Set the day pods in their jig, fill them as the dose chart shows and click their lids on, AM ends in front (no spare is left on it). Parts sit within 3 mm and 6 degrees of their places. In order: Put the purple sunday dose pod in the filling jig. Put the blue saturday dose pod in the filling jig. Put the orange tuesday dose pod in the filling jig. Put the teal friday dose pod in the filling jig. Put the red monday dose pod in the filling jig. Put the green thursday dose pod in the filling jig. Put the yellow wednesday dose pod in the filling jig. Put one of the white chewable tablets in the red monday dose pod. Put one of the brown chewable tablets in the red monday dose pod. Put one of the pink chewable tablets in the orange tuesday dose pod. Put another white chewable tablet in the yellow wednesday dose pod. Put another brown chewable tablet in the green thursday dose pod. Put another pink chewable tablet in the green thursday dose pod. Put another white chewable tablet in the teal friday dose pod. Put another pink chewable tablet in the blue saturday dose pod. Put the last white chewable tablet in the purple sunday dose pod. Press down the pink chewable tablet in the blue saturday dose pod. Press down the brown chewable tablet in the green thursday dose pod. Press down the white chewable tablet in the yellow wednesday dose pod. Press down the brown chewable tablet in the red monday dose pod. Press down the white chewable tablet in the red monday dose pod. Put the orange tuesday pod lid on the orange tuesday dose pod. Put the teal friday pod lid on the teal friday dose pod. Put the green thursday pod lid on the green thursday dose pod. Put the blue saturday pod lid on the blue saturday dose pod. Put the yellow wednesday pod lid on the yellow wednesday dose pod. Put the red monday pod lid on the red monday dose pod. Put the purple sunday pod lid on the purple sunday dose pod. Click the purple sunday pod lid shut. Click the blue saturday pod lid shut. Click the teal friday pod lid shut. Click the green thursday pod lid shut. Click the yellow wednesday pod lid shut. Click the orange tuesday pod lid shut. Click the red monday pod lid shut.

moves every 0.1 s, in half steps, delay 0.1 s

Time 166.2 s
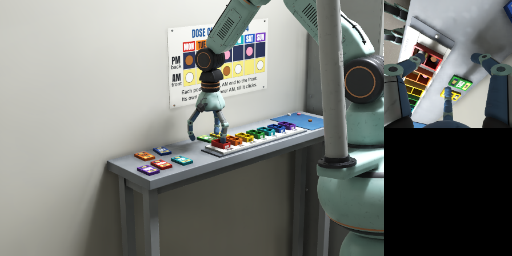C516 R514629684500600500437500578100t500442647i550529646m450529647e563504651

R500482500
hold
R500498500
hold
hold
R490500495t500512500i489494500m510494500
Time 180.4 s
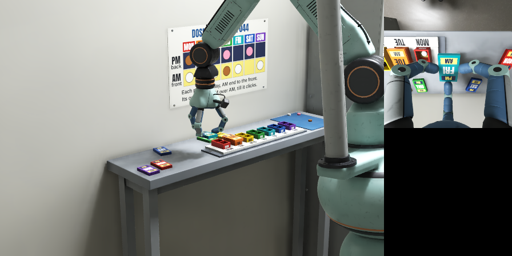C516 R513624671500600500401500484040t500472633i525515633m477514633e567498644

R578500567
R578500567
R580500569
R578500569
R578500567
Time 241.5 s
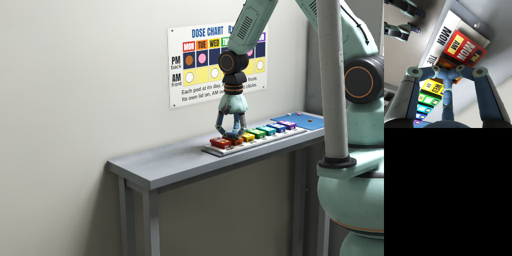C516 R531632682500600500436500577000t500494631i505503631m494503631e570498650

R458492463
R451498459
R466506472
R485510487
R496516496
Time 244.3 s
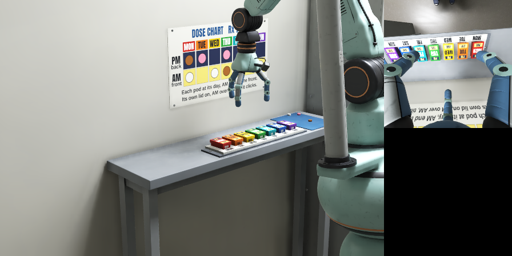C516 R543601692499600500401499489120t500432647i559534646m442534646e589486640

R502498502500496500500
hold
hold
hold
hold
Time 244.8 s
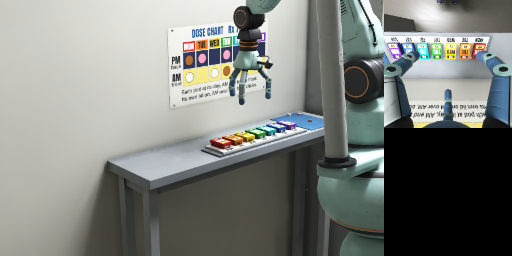C516 R544600693499600500401499483120t500432647i559534646m442534646e589486640

hold
hold
hold
hold
hold
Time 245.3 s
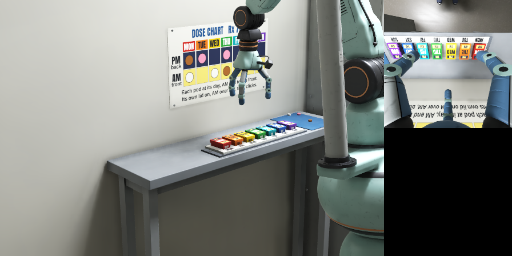C516 R544600693499600500401499484120t500432647i559534646m442534646e589486640

done
